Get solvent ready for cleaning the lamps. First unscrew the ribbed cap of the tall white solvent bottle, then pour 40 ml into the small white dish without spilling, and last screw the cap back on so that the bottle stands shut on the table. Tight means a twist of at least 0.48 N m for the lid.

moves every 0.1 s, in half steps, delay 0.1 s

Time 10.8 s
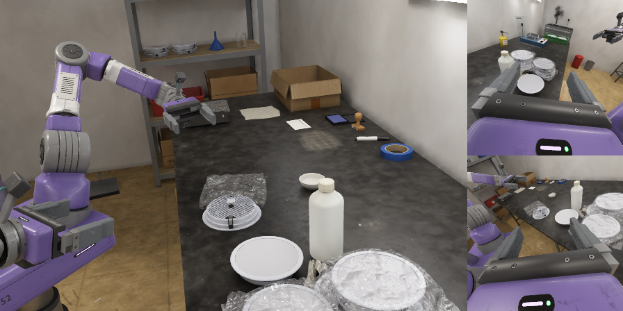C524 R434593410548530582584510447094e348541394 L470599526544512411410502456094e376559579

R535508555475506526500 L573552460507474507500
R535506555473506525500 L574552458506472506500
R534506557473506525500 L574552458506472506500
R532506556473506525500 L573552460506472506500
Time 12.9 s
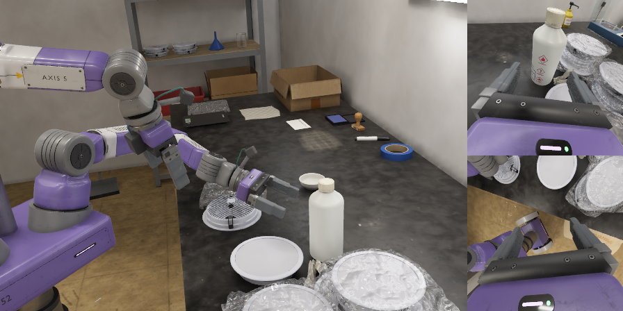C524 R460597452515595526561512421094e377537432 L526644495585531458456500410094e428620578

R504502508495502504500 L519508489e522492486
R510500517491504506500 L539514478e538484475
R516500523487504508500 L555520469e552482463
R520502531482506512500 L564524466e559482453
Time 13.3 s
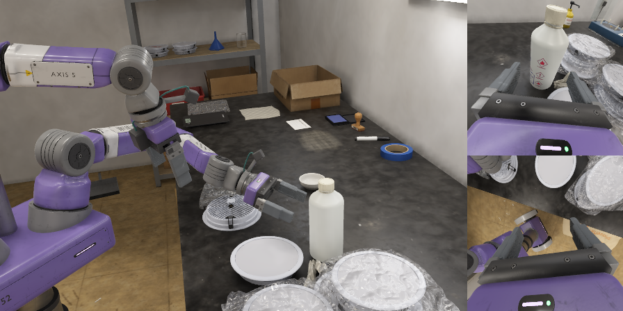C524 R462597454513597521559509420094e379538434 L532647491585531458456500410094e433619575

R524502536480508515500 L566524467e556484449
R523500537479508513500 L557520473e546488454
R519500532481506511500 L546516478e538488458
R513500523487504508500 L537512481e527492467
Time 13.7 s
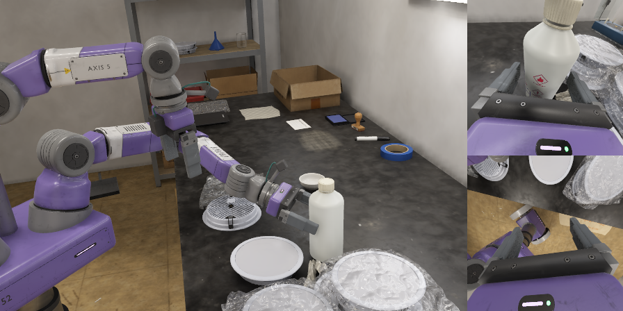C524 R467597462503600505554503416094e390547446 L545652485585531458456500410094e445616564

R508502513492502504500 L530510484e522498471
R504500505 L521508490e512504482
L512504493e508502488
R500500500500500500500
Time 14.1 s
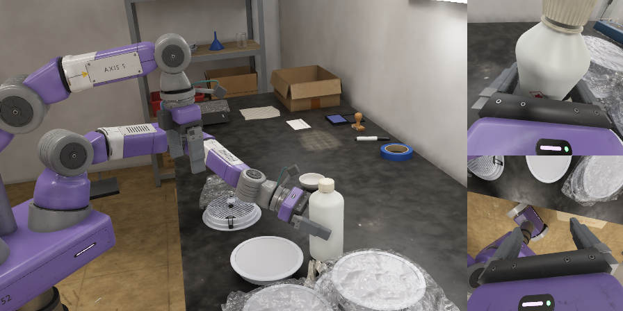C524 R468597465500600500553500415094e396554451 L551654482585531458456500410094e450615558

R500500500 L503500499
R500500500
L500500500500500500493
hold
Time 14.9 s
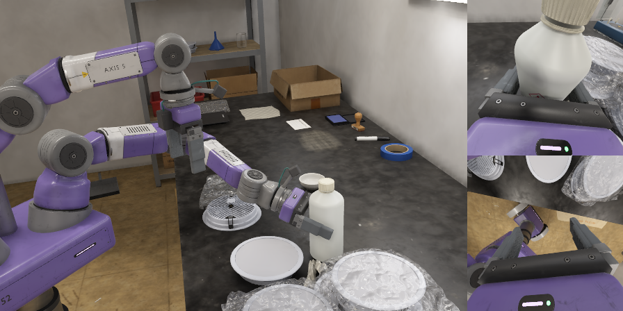C524 R468597465500600500553500415094e396554451 L552654481585531458456500410083e450615557

hold
L500500500500500500493
hold
L500500500500500500493
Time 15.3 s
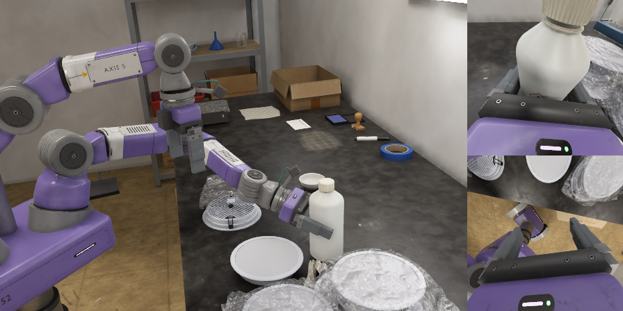C524 R468597465500600500553500415094e396554451 L552654481585531458456500410081e450615557

hold
hold
L498490499
L496476499
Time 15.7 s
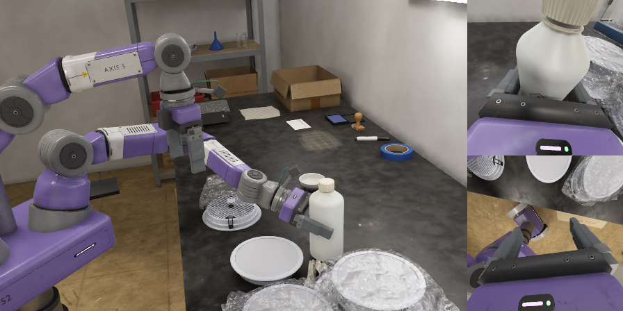C524 R468597465500600500553500415094e396554451 L552654481585531458456500410080e450615557

L494450498500504500500
L491428496500510500500
L478414490502518501500
L460412485502524501500
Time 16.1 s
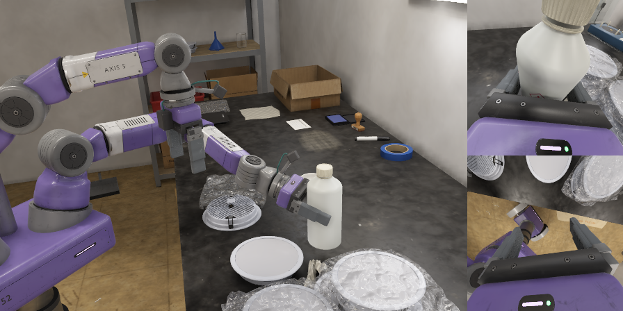C524 R468597465500600500553500415094e396554451 L550642481583532454451500413080e450606559

L434434480502528501500
L413462472502530501500
L401484472502530501500
L398494469502528501500
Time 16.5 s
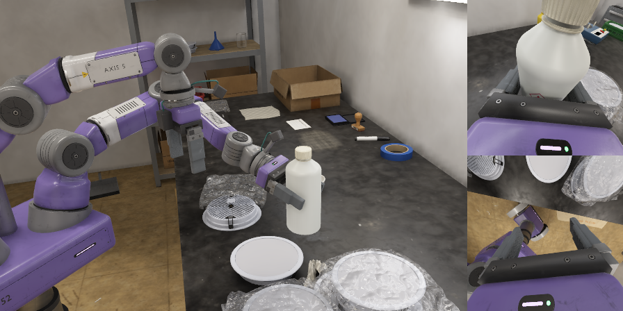C524 R468597465500600500553500415094e396554451 L534630476571533438434500425080e444589564

L395500470500528500500
L395500470497530501500
L395500470497530501500
L395504470500530500500
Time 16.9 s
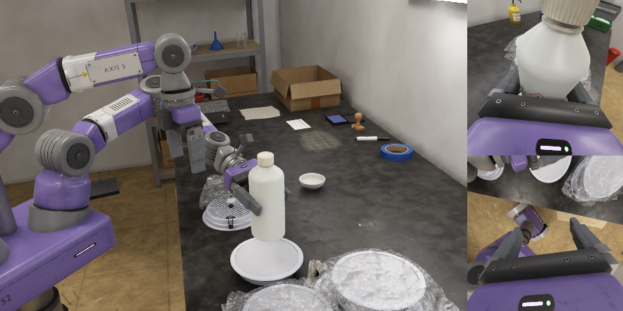C524 R468597465500600500553500415094e396554451 L511630470556534424419499441080e437587571

L395510470498530499500
L398518472498530499500
L401524474498528499500
L406530475498526499500
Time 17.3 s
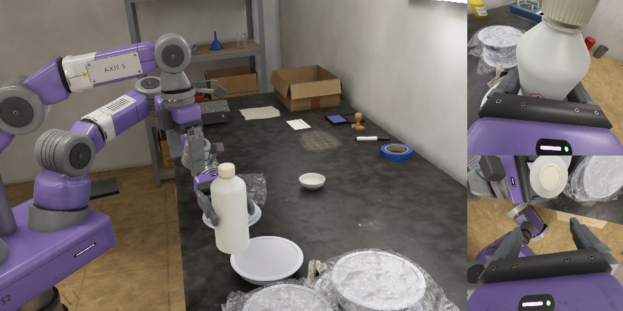C524 R468597465500600500553500415094e396554451 L488633463538533413408500460080e431588576

L421528478497522501500
L438524485497518501500
L458516491498512499500
L476508493498506499500
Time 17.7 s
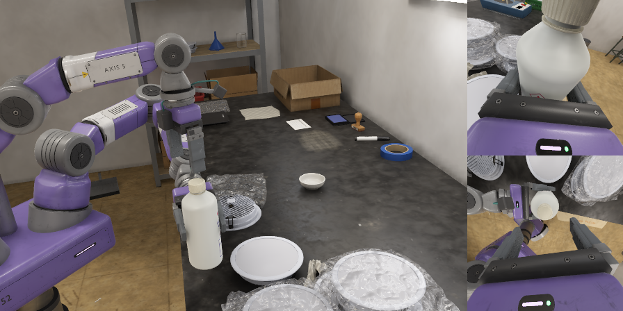C524 R468597465500600500553500415094e396554451 L472639459524531408403500474080e430595578

L488504497
hold
hold
hold
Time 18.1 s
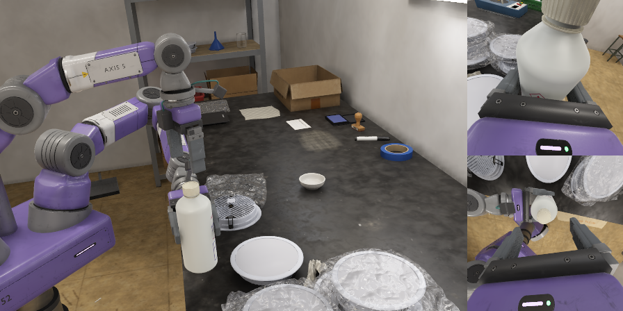C524 R468597465500600500553500415094e396554451 L470640458523531408403500476080e429597579

hold
R500508500500500500461
R499520502
R499532502
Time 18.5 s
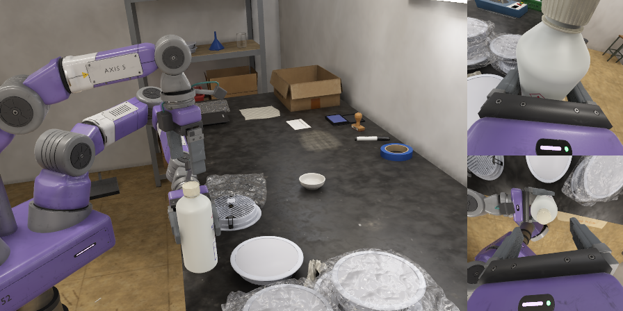C524 R468599465500600500553500415094e396554451 L470640459523531408403500476080e429597579

R499542502
R499548502
R499544502
R498534499
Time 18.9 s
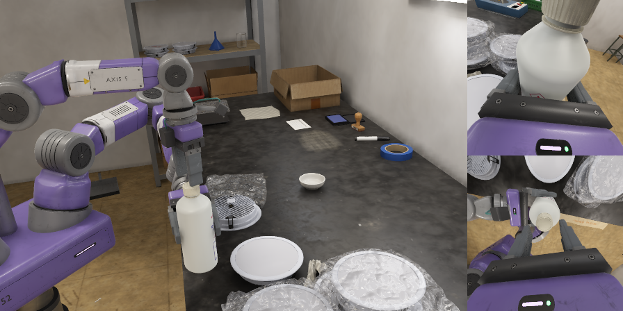C524 R468608465500600500553500415055e395552451 L470640459523531408403500476080e429597579

R498526499
R500518500
R500512500
R500506500
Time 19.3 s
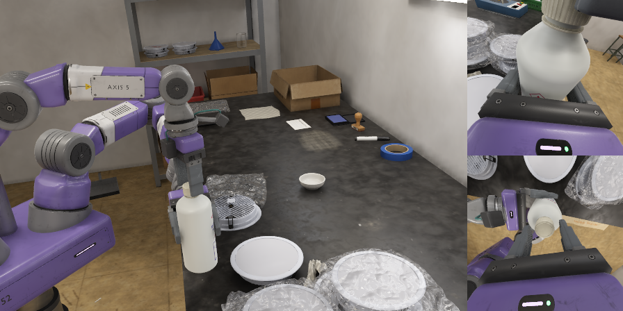C524 R468613465500600500553500415055e394552451 L470640459523531408403500476080e429597579

R500502500
R500500500500500500460
R500500500500500500460
R500500500500500500460
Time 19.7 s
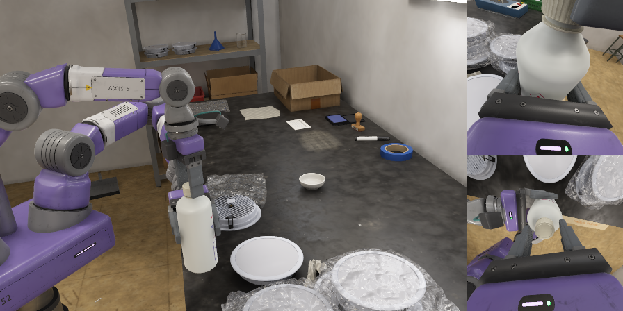C524 R468614465500600500553500415055e394552451 L470640459523531408403500476080e429597579

hold
R500500500500500500460
R500500500500500500490
R500500500500500500490
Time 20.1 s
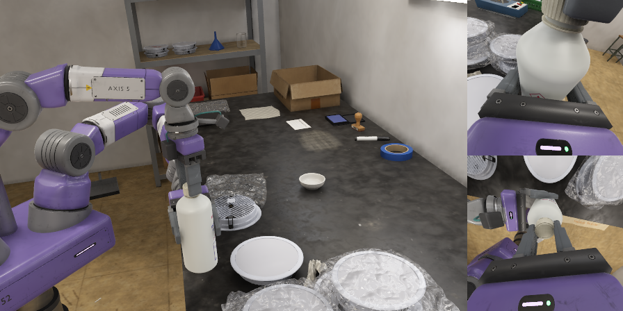C524 R468614465500600500553500415035e394552451 L470640458523531408403500476080e430597579

R500498500498500499490
hold
hold
hold
hold
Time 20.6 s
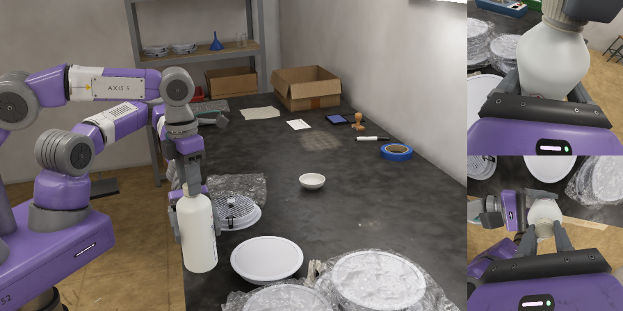C524 R468614465500600500553500415035e394552451 L470639459523530408403500476080e429597579

hold
R500500500500492500500
R500500500500480500500
R498498499500462500500
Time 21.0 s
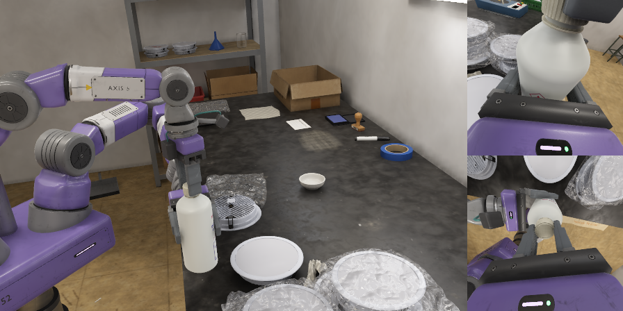C524 R468614465500600500554500416035e394552451 L470640459524531408403500475080e429597579

R498498499497444501500 L497498501500506500500
R500498500497424501500
R500498500499410502500 L498500499
R499498497500400500500
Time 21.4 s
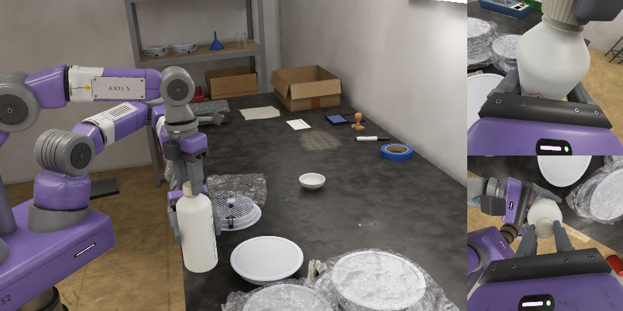C524 R468614465500600500581500441035e395552449 L470639459525530408403500474080e429597579

R500498500500394500500
R499498502500392500500
R499498502499392502500
R498498499499394502500
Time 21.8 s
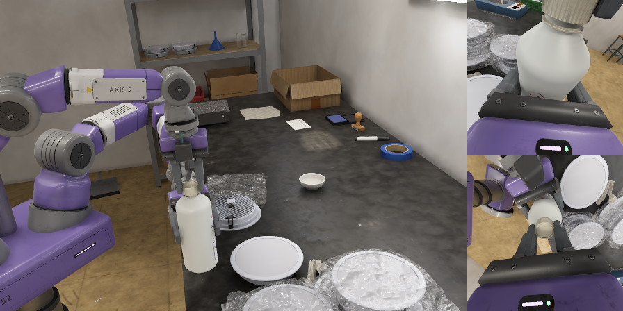C524 R468613465500600500599500516035e396553446 L470639459523530407403500476080e429597579

R498498499500394500500
R497498501500392500500
R497498501499392502500
R497498501499394502500
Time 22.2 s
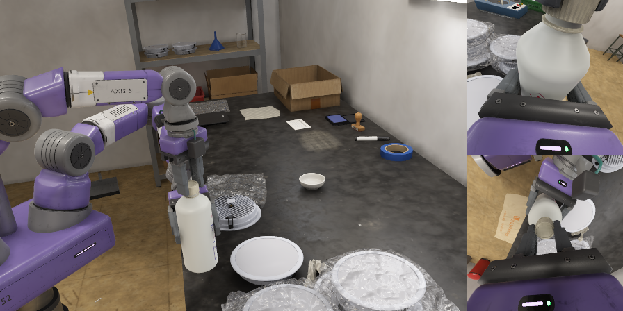C524 R468613465501600500556500583035e396554442 L469639458523530407403501476080e429597579

R498498499499394502500
R498498499499392502500
R498498499499392502500
R497498498499392502500
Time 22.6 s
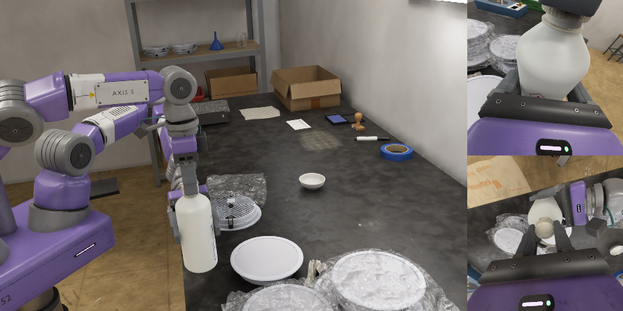C524 R468613465501600500479500598035e398555440 L469639458523531408403501477080e430596579

R497498498499392502500e506510480
R497498498499394502500
R499498497499394502500
R499498497499392502500
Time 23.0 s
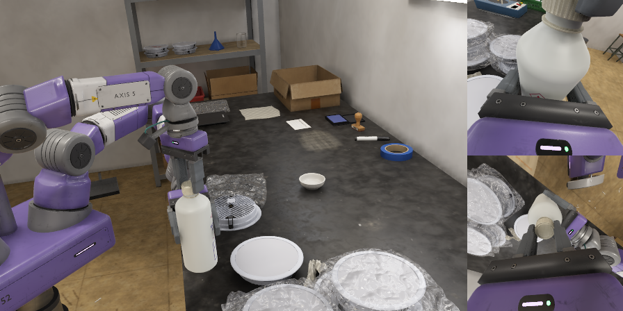C524 R468613465500600500414500551035e399557436 L469639458523531408403501477080e430596578

R499498497500392500500
R498498496500394500500
R498496496497396501500
R499494497497406501500
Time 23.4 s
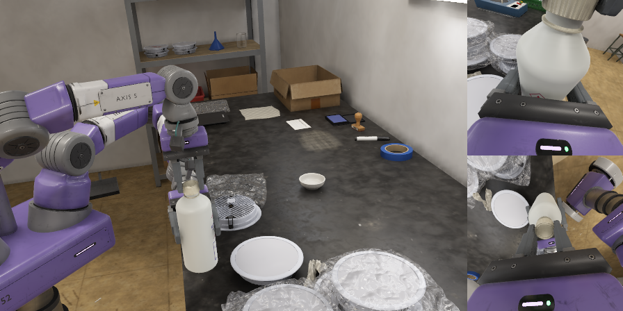C524 R468613465500600500404500472035e400559434 L470639458523531408403500476080e430596578

R499494497499420502500
R499496497500440500500
R501498498500458500500
R500498500500478500500
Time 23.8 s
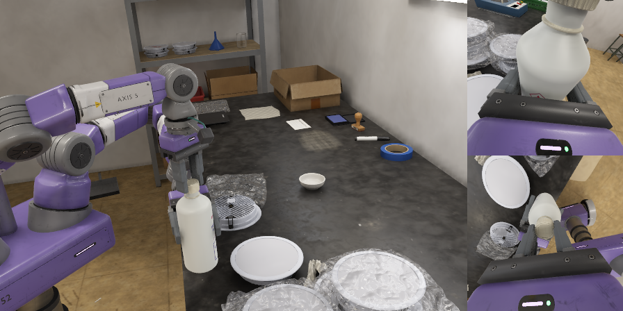C524 R468612465500600500434500425035e401560433 L470640458523531408403500476080e430596578

hold
hold
R498500499
hold
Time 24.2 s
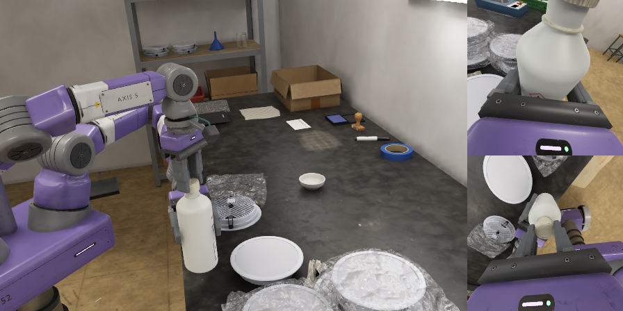C524 R468612465500600500445500417035e401561433 L470640458523531408403500476080e430596578

hold
R500492500
R500480500
R499464502
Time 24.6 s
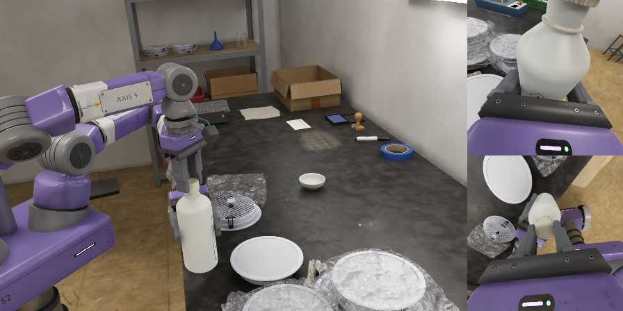C524 R468611465500600500445500417035e401560433 L470640458523531408403500476080e430596578

R494456506
R487458513
R482466517
R484478516
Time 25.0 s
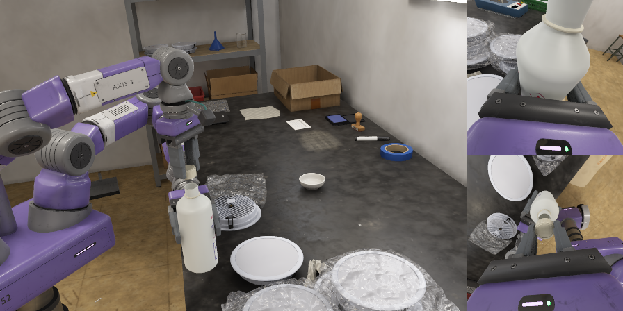C524 R467603466500600500445500417035e400558436 L470640459523531408403500476080e430596578

R488488511
R494496506
hold
hold
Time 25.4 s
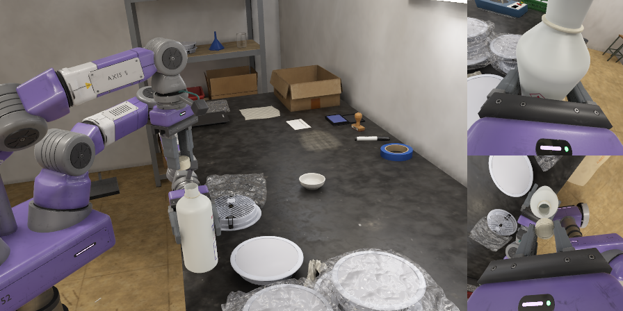C524 R464599469500600500445500417035e398556436 L470640459523531408403500476080e430596578

R503494499499500497500 L505498511500496500500
R504486498501500491500 L512498522501494498500
R508474496503500485500 L524498540501488496500
R513464492503500478500e477478473 L536498558502482494500
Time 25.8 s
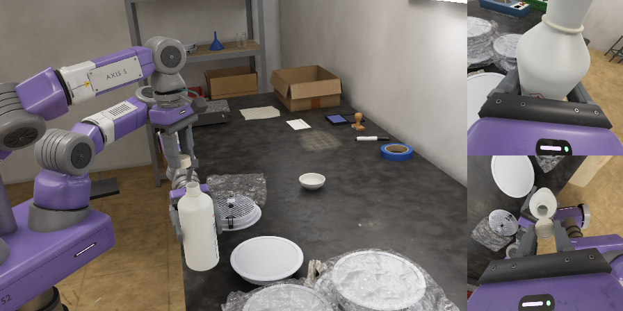C524 R465598469503600500445502417035e397555436 L471640461525531408403500474080e428596580

R518454491506500470500 L547498577504476491500
R521446490506500466500 L553496589505472489500
R518444491506500466500 L556496593506472487500
R517450492505500467500 L558496597507472486500
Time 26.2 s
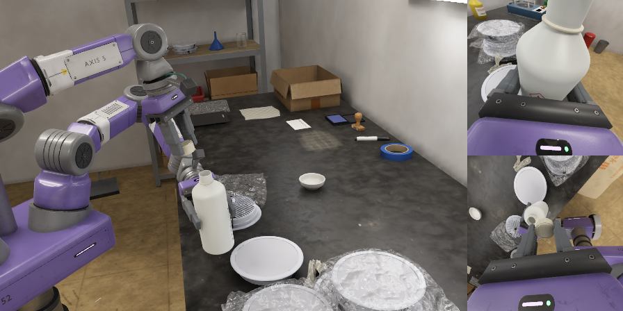C524 R468588467524597504447516417035e391549429 L481639477542531415410507458080e416596586

R513464492504500476500 L559498598510472485500
R508478496502500487500 L558498597512472486500
R504490498502500494500 L557498599512472486500
L557496599512472486500
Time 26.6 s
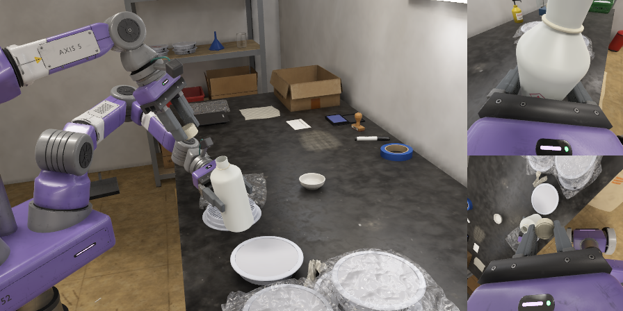C524 R471580465541591506451528418035e384544424 L494639498563531429422520441080e406596590

L555498600513472487500
R500500500 L554498599514472490500e487494501
L554500599516470491500e496490499
L554500599516470491500e501494498
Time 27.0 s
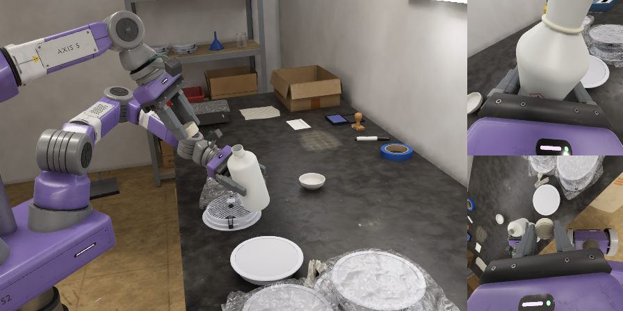C524 R471579465542591507451529418035e384544424 L506638521579531447438533429080e400596591

L553500601516472491500
L553500601516472494500
L553500601518472495500
L553502601518472495500
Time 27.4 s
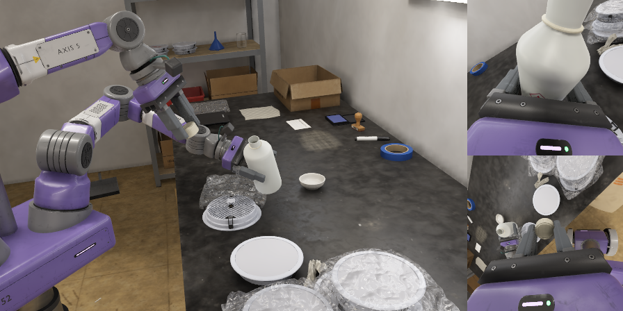C524 R471580465542591507451529418035e384544424 L518639543590531469457545422080e401595591

L551502600518472495500
L551502600518472498500
L551502600517472500500
L550502601517472500500e544490484
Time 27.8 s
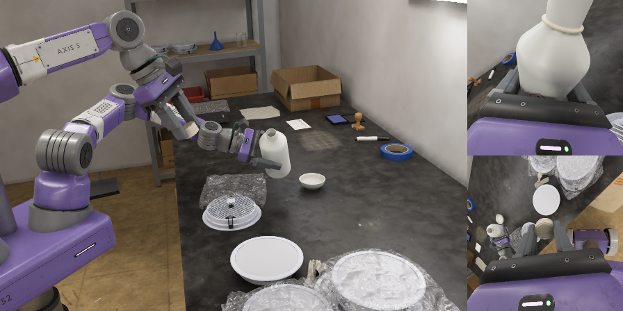C524 R471579465542591507451529418035e384544424 L530640565595531493475557422080e407594589

L548504600519472501500e552490480
L548506600521470502500e556490475
L548510600519472503500
L546516596520474506500
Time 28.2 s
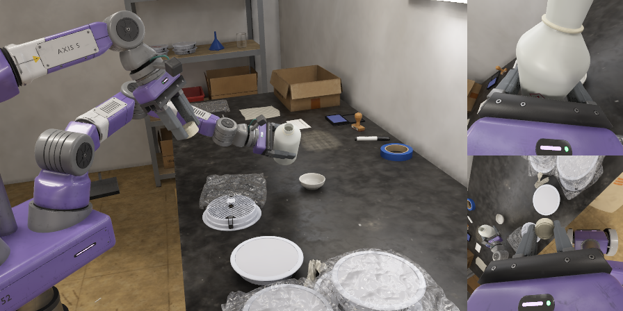C524 R471580465542591507451529418035e384544424 L541641588593531518492568427080e417593585

L538526586525480510500
L530532571531490511500
L517536546534500514500
L509540523533506515500
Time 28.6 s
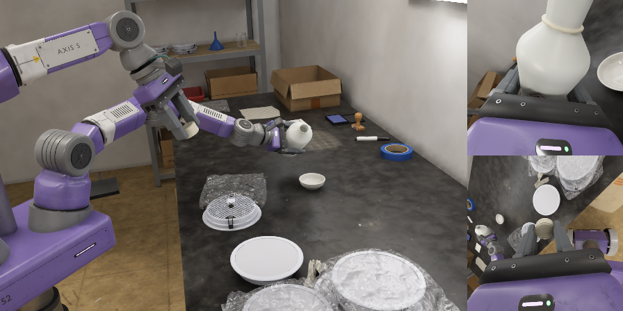C524 R471579465542591507451529418035e384544424 L550647607588531536497580440080e429597579

L506542509533510515500
L508540503532512514500
L508534503530510513500
L507522500528510512500
